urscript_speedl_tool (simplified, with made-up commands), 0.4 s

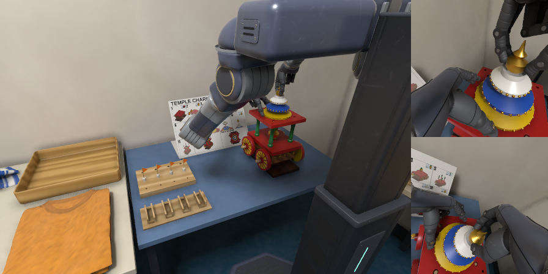R 318 306 927, -1 100 1, 14 -1 99, 24, tips 14 28 124, 24 67 125, 6 67 125, -10 43 56, -22 42 51. L 271 400 955, 60 76 -24, -45 7 -89, 96, tips 17 10 122, 24 -104 125, 6 -107 125, -10 -40 66, -22 -39 60. Base. Camera 625, -1 49 87, 100 2 0

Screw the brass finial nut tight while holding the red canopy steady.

right: speedl(in_tool([-0.002, 0.001, -0.001, 0.01, -0.02, -0.28]), a=5)
right: rq_move(179)
right: set_thumb([-0.011, -0.053, 0.014])
right: set_index([0.003, 0.018, 0.002])
right: set_middle([0.002, 0.029, 0.008])
right: set_ring([0.000, 0.000, 0.000])
right: set_little([0.000, 0.000, 0.000])
left: speedl(in_tool([0.000, 0.000, 0.000, 0.00, 0.00, 0.00]), a=5)
left: rq_move(29)
left: set_thumb([-0.007, 0.000, -0.001])
left: set_index([0.000, 0.000, 0.000])
left: set_middle([0.000, 0.000, 0.000])
left: set_ring([0.000, 0.000, 0.000])
left: set_little([0.000, 0.000, 0.000])
set_base([0.000, 0.000, 0.000])
